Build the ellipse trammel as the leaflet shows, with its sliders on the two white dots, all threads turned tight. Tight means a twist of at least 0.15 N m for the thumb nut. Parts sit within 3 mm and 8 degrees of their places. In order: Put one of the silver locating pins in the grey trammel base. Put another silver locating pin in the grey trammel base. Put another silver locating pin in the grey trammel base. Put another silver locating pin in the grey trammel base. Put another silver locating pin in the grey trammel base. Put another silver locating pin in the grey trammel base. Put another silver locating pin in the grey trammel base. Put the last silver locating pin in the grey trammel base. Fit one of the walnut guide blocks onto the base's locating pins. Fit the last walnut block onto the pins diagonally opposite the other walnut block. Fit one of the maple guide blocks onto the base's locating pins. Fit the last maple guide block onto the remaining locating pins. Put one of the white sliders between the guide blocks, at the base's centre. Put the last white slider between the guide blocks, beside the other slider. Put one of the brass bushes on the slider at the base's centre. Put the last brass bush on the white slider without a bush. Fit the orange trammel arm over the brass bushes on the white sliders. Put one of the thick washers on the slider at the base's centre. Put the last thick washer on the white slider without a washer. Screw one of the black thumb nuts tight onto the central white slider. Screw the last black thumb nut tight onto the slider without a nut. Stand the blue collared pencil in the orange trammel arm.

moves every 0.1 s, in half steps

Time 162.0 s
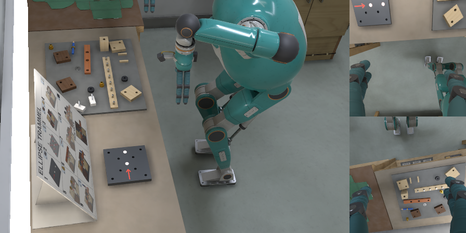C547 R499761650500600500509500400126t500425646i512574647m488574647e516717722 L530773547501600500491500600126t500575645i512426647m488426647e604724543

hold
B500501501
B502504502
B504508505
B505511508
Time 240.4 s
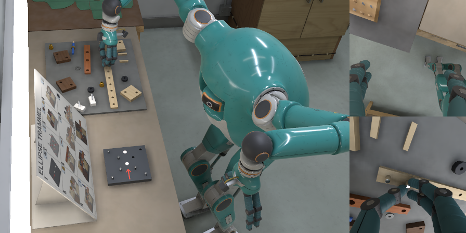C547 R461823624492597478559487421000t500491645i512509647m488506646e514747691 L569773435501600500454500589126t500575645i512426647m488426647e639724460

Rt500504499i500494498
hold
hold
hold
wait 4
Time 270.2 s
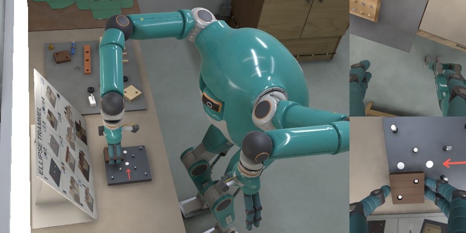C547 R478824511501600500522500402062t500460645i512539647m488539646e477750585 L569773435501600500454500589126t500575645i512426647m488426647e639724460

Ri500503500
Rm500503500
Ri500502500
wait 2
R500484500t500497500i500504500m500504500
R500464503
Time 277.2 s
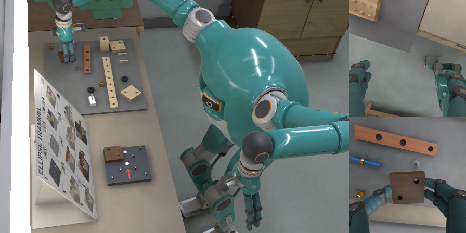C547 R423814621500600500539500408052t500465645i512535647m488535646e484747666 L569773435501600500454500589126t500575645i512426647m488426647e639724460

R557492412
R557494412500504497500
R556496413500504497500e485490471
R554496412e483486464
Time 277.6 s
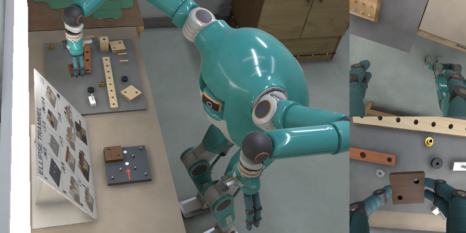C547 R437812599500600500536500407052t500465645i512535647m488535646e481745661 L569773435501600500454500589126t500575645i512426647m488426647e639724460

R556496411500504500500
R557496412
R556496413498504499500
R556494413498504499500
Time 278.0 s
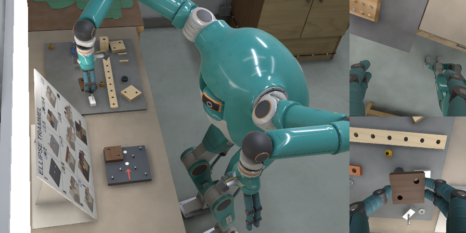C547 R450811579500600500533500406052t500465645i512535647m488535646e476744651 L569773435501600500454500589126t500575645i512426647m488426647e639724460

R556494413e481488436
R556496413498502499500e483486430
R554496412498504499500e485492429
R554494412498504499500e487494423
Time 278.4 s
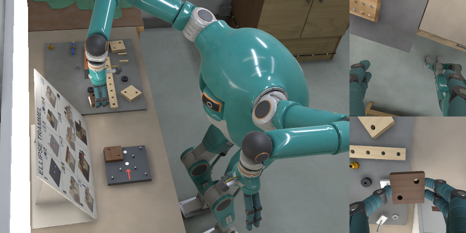C547 R462810560501600500531500405052t500465645i512535647m488535646e472741636 L569773435501600500454500589126t500575645i512426647m488426647e639724460

R556494413500504500500e492490417
R557494412500504500500e497490418
R557496412498504499500e501494416
R554496412e506494416
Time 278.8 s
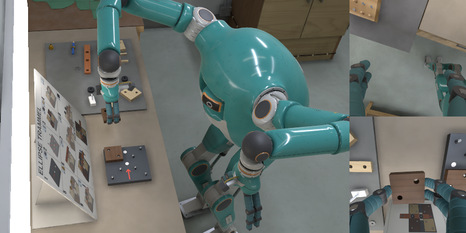C547 R475809540501600500528499404052t500465645i512535647m488535646e471740617 L569773435501600500454500589126t500575645i512426647m488426647e639724460

R554496412499502502500
R557494412499504502500
R557494412498504499500
R556496413498504499500e529500411
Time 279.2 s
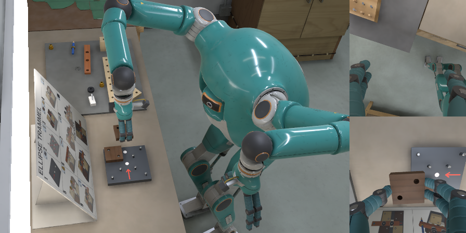C547 R487808521501600499525499403052t500465645i512535647m488535646e475740597 L569773435501600500454500589126t500575645i512426647m488426647e639724460

R556496413e536498412
R554498412498504499500e542500415
R553508417
R547520427499502502500
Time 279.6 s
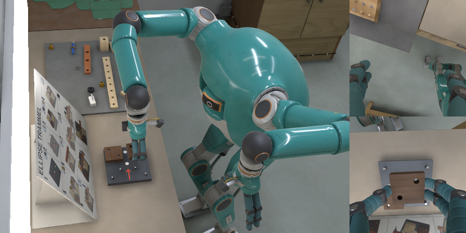C547 R499809502501600499523499403052t500465645i512535647m488535646e484740578 L569773435501600500454500589126t500575645i512426647m488426647e639724460

R531534448499502502500
R518546470
R508544488
R501534498
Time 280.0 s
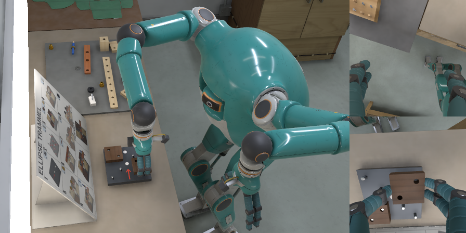C547 R502818496501600499522499403052t500465645i512535647m488535646e488746569 L569773435501600500454500589126t500575645i512426647m488426647e639724460

R500518500
hold
R500500500
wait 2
R500500500500502500500
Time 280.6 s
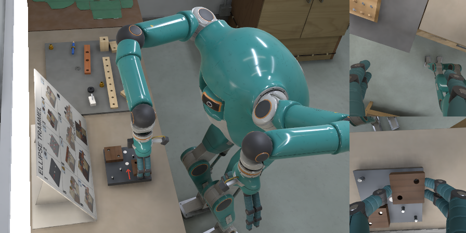C547 R502819496501600499522498403052t500465645i512535647m488535646e487748569 L569773435501600500454500589126t500575645i512426647m488426647e639724460

hold
hold
hold
R500502497
hold
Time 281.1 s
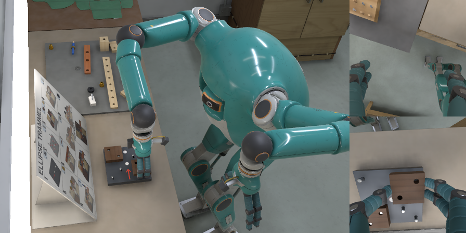C547 R502820496501600499522498402052t500465645i512535647m488535646e488748569 L569773435501600500454500589126t500575645i512426647m488426647e639724460

hold
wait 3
R497502500
R497506500500502500500
R500506500
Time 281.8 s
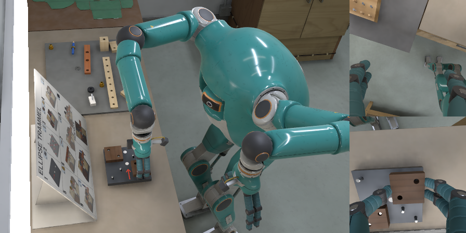C547 R502820496501600499521498402052t500465645i512535647m488535646e487748569 L569773435501600500454500589126t500575645i512426647m488426647e639724460

R500506500
R500506500
R500506500
hold
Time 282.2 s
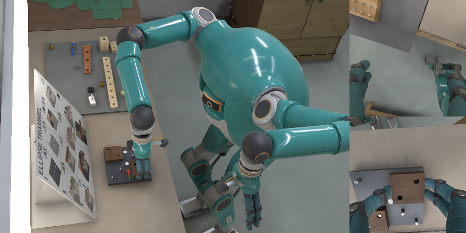C547 R502822496501600499521498402052t500465645i512535647m488535646e487749569 L569773435501600500454500589126t500575645i512426647m488426647e639724460

hold
R500500500
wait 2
R500504500
R500508500
R500510500
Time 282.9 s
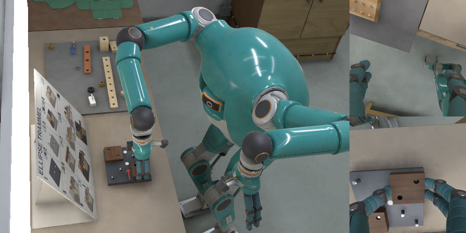C547 R502823496501600499521498402052t500465645i512535647m488535646e487750569 L569773435501600500454500589126t500575645i512426647m488426647e639724460

R500510500t500513497i500490498m500489498e500498503
Rt500504500i500496500m500496500
Rt500499500i500501500m500501500
Rt500498500i500502500m500502500
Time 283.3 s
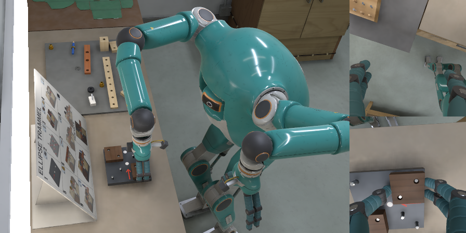C547 R502824496501600499521499402056t500463645i512537647m488536647e488749569 L569773435501600500454500589126t500575645i512426647m488426647e639724460

Rt500497500i500503500m500503500
Rt500496500i500504500m500504500
Rt500496500
Rt500496500i500502500m500502500
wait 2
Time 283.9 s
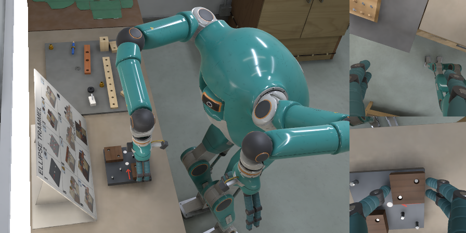C547 R502824496501600499521498402064t500459645i512540647m488540647e488750569 L569773435501600500454500589126t500575645i512426647m488426647e639724460

Rt500498500
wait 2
R500482500t500496500i500503500m500503500
R499464504500502500500t500495500
R496454520500510500500t500498500
